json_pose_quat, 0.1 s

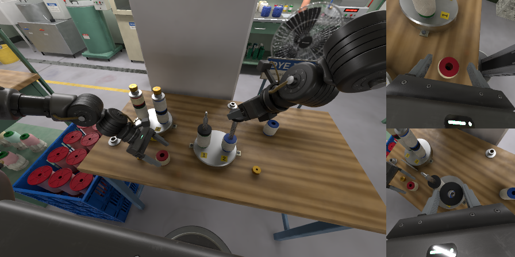R 498 -64 238, 44 43 -79, 70 -71 0, 54. L 404 193 60, 0 -71 -71, -100 0 0, 84. Base. Head 11 49. Camera 126 15 558, 65 12 -75, 19 -98 0
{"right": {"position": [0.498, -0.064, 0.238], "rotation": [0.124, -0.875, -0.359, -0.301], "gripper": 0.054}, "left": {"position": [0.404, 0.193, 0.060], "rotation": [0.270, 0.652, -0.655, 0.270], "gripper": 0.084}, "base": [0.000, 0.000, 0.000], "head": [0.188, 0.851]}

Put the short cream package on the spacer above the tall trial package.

{"right": {"position": [0.498, -0.064, 0.216], "rotation": [0.125, -0.875, -0.359, -0.301], "gripper": 0.044}, "left": {"position": [0.404, 0.193, 0.039], "rotation": [0.270, 0.652, -0.655, 0.271]}, "base": [0.000, 0.000, 0.001]}
